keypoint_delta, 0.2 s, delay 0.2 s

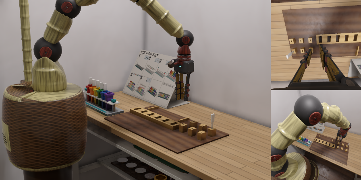R 228 592 1955, 0 100 0, -61 0 79, 30. Base. Camera 767, 0 28 96, 100 0 0

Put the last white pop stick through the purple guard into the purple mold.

R580509440502500499502501499
